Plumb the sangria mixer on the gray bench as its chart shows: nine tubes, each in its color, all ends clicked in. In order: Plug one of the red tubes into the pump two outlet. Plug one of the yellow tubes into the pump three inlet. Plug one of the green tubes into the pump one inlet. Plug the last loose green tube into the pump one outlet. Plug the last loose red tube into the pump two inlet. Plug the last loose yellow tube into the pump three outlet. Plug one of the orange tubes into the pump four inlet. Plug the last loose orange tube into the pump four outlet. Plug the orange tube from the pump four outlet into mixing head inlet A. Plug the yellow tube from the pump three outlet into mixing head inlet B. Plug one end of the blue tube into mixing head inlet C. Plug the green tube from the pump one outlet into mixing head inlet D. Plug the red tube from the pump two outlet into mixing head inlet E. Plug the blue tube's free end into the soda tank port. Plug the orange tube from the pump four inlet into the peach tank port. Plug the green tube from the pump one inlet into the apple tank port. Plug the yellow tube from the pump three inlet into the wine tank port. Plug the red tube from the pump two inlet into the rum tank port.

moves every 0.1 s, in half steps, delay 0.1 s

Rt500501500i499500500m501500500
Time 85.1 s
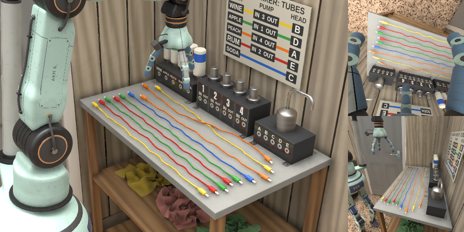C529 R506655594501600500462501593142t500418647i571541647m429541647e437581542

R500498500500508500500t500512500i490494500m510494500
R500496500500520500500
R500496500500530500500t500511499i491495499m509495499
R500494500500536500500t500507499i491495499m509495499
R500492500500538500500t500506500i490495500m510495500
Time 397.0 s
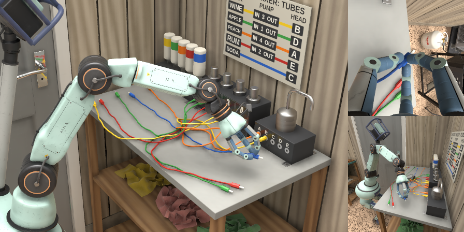C529 R569724598563574476502468405010t500487646i508505644m486509647e445660605

R511498528503464505500t500506497i499499499m507494496
R511502530501462506500t500506497i499499499m508493496
R511506530501462504500m507493497
R511506530502462501500m507492496
R507506531501462498500
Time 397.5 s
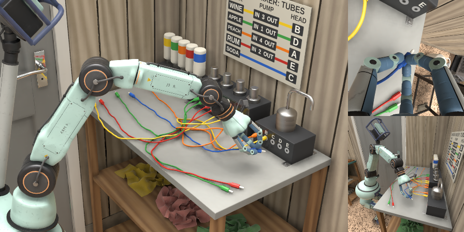C529 R572724607564577499534470411008t500488646i507504643m487509647e446660603

R507506531501462496500i500501501m506493496
R507508529503462495500t500505498i501501501m505494497
R509510531503462493500t500504498i502502501
R511512530504464491500t500505498i501500500m506493496
R515514531504464491500t500504498i501500500m505494497
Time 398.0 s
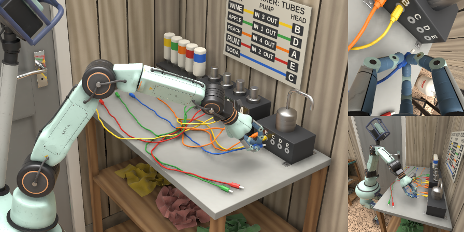C529 R575727616563574522562469428009t500487646i508505644m487509647e449662602

R519516528504466491500t500505498i499499500m506493497
R523520528504470493500t500506497i498499499m506493496
R522518524503476495500i499500500
R519516518501482498500i499499499
R513510511502490500500t500504499i502501501m504494498
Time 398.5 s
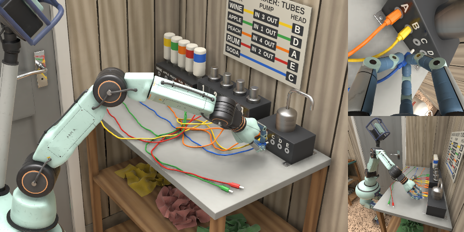C529 R580731623559570541577467445008t500487646i507504644m487509647e457668600

R507504504
Rt500504498
hold
hold
R504502501498498500500
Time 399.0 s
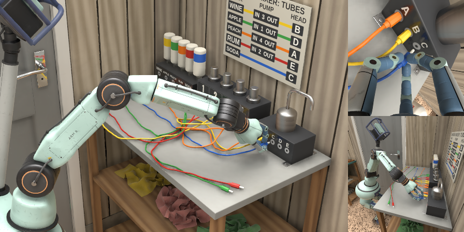C529 R581732624558569543579467447010t500487646i509505644m486509647e460670600

R509502504497496503500
R512502506
R512500507502498501500
R512500506510500508500
R511500504520500514500
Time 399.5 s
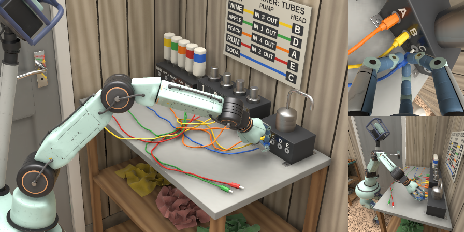C529 R584732626555571544580469449010t500487646i509505644m486509647e463673599

R511500502524500515500
R510500500520500514500i499500499m505495496
R505500503500500500500t500506498i498499499m507494496
R502500508480500484500t500505498i499500500m506495497
R500500510470500478500t500506498i499499500m506495497
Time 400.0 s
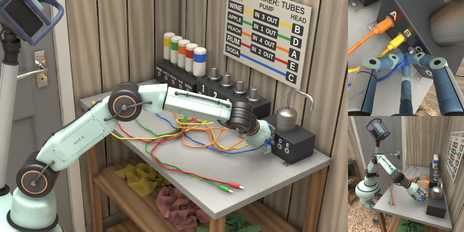C529 R586732626550570551582480446009t500487647i508505644m486508647e468678597

R500502510468500477500t500507497i499499499m508494496
R500502508468500477500i497498498m509494495
R500500508473500480500t500508496i497498498m510493494
R503500505493500496500t500509496i496498498m511492494
R506500501515500513500
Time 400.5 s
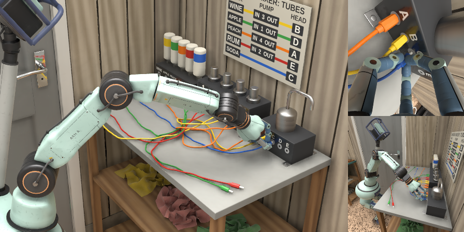C529 R586732628563570534576453455007t500487646i506503642m487508646e461672603

R508500498522500515500i498499499
R506500499519500512500
hold
R502502500
hold
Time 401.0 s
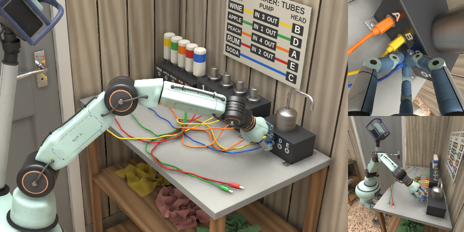C529 R586732628556571543580468449006t500488647i505503642m487509646e465675600

hold
R500500500t500504498i499500500m505496498
R498500499500500500500t500501500i499500500m501500500
R497500497t500498500i502501500m498501500
R495500495500500498500t500496500i504502500m497501500
R490500492499502496500
R485500489499502494500
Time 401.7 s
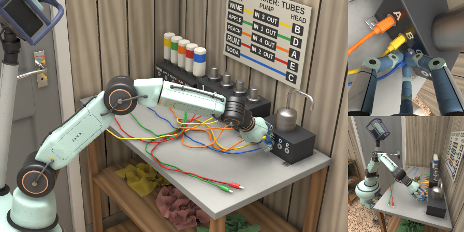C529 R586732627557570543580467449010t500485647i506504642m485510647e464674600

R483500488499502494500m500499500
R485500489499502496500t500498500i503502502
R492500494i505503503
Ri505503503
Ri504503503
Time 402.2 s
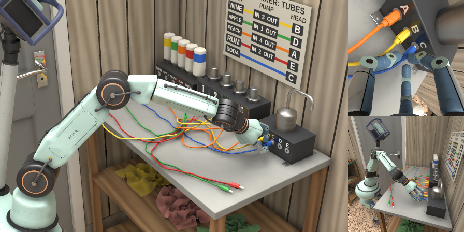C529 R582732624560568542577463448015t500482647i510506643m484510647e460670600

hold
Ri502501501
hold
Rt500505500i496497500m505497500
R498500499
Rt500505500m505497500
Rt500505500i495497500m505497500
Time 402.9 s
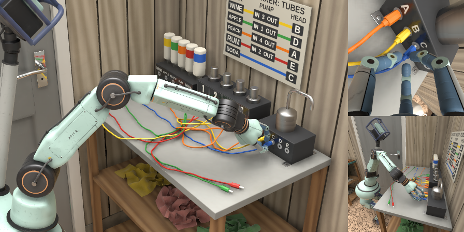C529 R582732624560568542577464448016t500484647i514508647m486509647e460670600

Rt500505500i495497500m505497500
Rt500505500i495497500m505497500
Rt500505500i495497500m505496500
R500500500504500501500t500505500i495497500m505496500
R502500500507500503500t500506499i494497499m506496499
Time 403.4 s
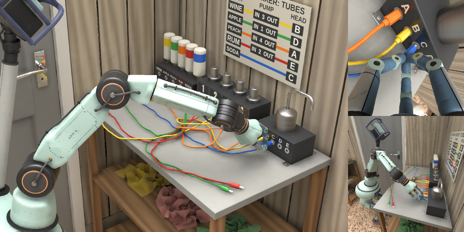C529 R582732624560568542577464448001t500491647i507504648m493504648e459670600

R507500503507500504500t500507499i493496498m503499498
R512498506508500506500t500509495i488493492m513493492
R514498507t500510494i486492491m514492491
R515498511500500500500t500511494i486491491m516491491
R514498515490500492500t500512494i486492491m517491490
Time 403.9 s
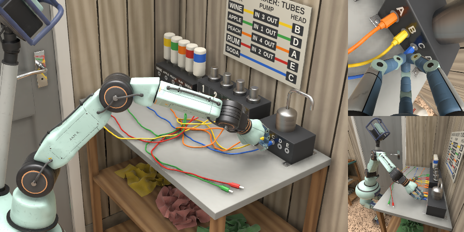C529 R583732625557568545579470446000t500493648i506503648m493504649e462672599

R514498517482500486500m518492490
R515500519479500482500t500510495i490494494m514495493
R515502519482500484500
R513502513497500497500
R514504507512500507500
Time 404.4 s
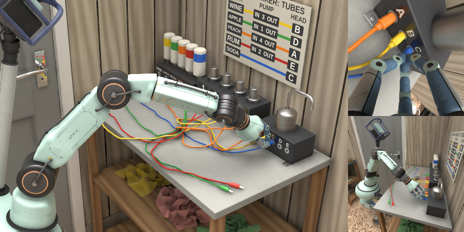C529 R585731626564568536575455452000t500492648i505503648m491502649e460670602

R506504501514500509500
R498502499512500506500
hold
R498500500
Rt500509495i489493493m515493491
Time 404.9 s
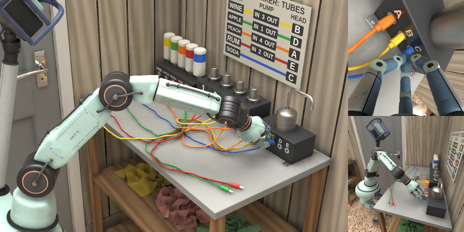C529 R585731626560568541577463448000t500493648i504504648m492503649e461671600

Rt500510495i488492492m516492491
hold
Rt500504496i494495494m510495493
R498498499t500493498i505502497m498502496
R493494496t500486499i513506498m490507497
R488490493t500487500i513507500m489508499
R485486489t500491501
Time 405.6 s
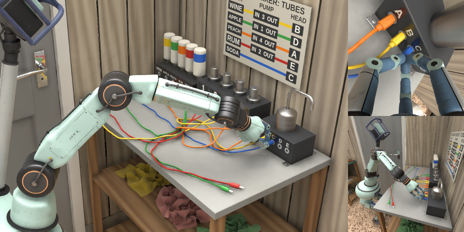C529 R584730625560568541577463448005t500488646i508505645m491504646e460670600

R482482486
R480478486500508500500
R483478488500518502500
R478476485499526502500
R472476478497532505500
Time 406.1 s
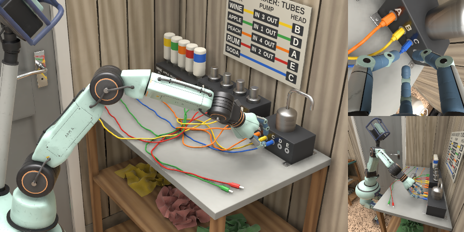C529 R579726622562568539575463445026t500479647i518511647m481511647e454665600

R467476471497534507500
R463482465496536509500
R460488460496538511500
R457492455496538511500
R452498454498536509500
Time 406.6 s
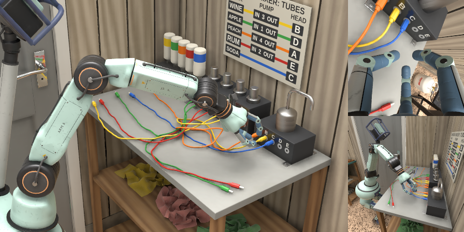C529 R570720613567573515554466423027t500479647i518511647m481511647e442658602

R450504452498538509500
R447506451499538506500
R445508449499538502500
R446508451498538499500
R449510456497536497500
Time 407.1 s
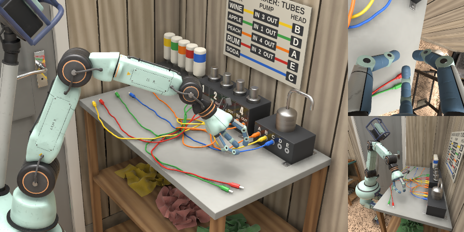C529 R556720599565576492526468409027t500479647i518511647m481511647e430653602

R454514459497534495500
R458518460496534493500
R463522463496532493500
R468526466497532495500
R479532470497530495500
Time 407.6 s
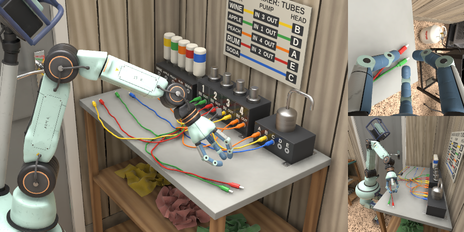C529 R543724588563572470495465406027t500479647i518511647m481511647e422650602

R488538474495528495500
R497538480497522497500
R503532485498518499500
R503520493
hold
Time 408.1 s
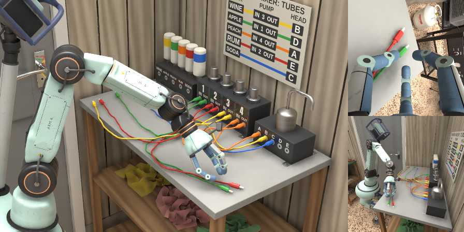C529 R540733581557568455473463411027t500479647i518511647m481511647e427651603

R500500500
hold
R502502500
R506504492500496500500
R513508485500490500500
R516514482500490500500
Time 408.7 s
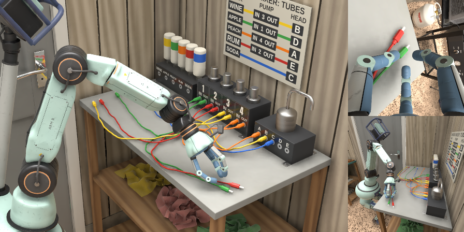C529 R541734581557568454473463411027t500479647i518511647m481511647e428652603

R515518484502492500500
R510520489500494500500
R505520495
R502518500
R500516502
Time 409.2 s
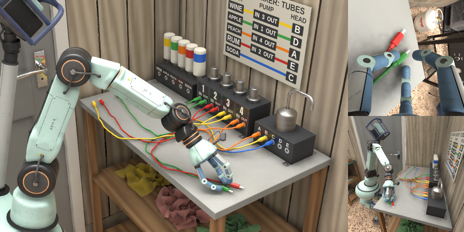C529 R544739577560568459479463409027t500479647i518511647m481511647e431653603

hold
R500504500
hold
Rt500498501
Rt500504501i496497500m505497500
R500506498
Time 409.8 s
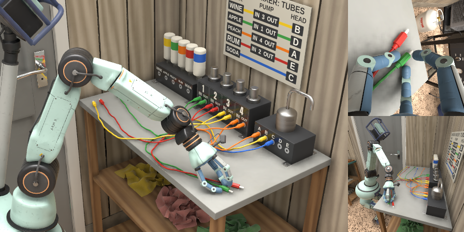C529 R545741577560568459479463409026t500480646i518511647m482511647e432653603

R500508498t500505500i496497500
Rt500505500i495497500m505497500
R500508498500500500500t500499500i495497500m500499500
Rt500501499i497498498m503497498
R500508498t500504498i494497496m507493495
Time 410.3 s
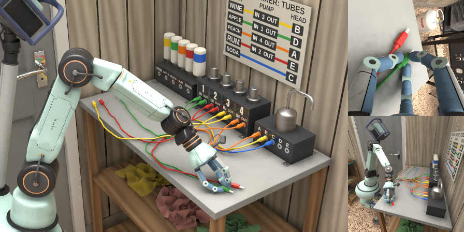C529 R544742577561568459479464409014t500486646i513507647m487509647e432653603

Rt500507497i492495494m511491493
R500508498i493496496
hold
R500504498t500506497i496498498
R500496498
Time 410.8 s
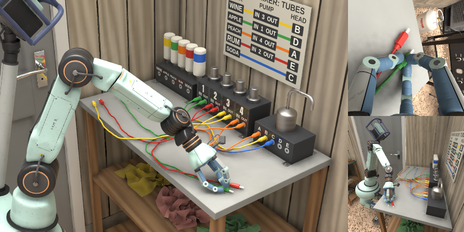C529 R544742577561568459479464409008t500487645i507504643m488509646e432653603

R500484498
R500470500t500505498i498500499m507492495
R500464500t500504498i501501500m505492496
R500468500
R500478500i501501501
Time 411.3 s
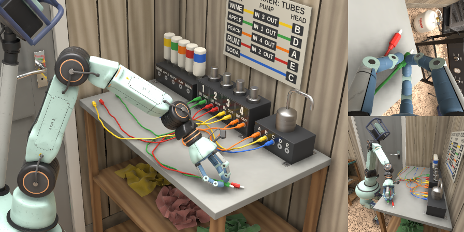C529 R544736577561568459479463409008t500487646i507504643m488509646e430652603

R500488500t500504499i502501502m504494498
Rt500503499m503495498
hold
Rm503494498
hold
